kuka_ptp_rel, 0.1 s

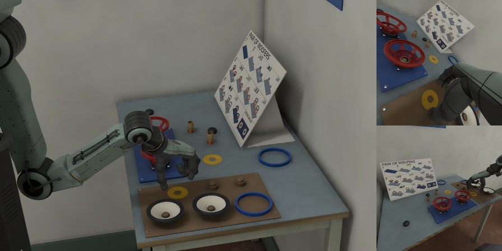R joints 71 0 126 26 -96 -36, 309 -357 53, 1 -1 -100, 90 -44 2, 70, tips 20 12 149, 30 101 150, 8 100 150, -13 49 80. Torso joints 590. Base. Camera -947 -1022 999, 79 39 -48, 42 -91 -5

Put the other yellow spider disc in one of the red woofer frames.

GRIP(72.5)
SET_thumb({thumb_x 0.0, thumb_y -8.0, thumb_z 0.0})
SET_index({index_x -4.0, index_y 8.3, index_z 0.0})
SET_middle({middle_x -1.0, middle_y -22.3, middle_z -18.2})
